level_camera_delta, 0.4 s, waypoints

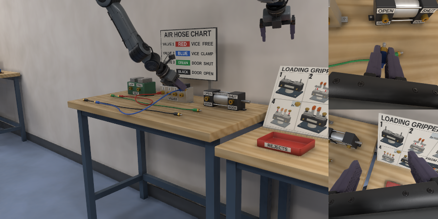R 444 24 1332, 28 74 61, 93 -6 -35, 94. L 79 259 1625, 66 65 37, 49 0 -87, 14. Base. Camera 1230, -1 22 98, 100 4 0

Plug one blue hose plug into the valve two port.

R500500500 L425512629500479500486 B500500500
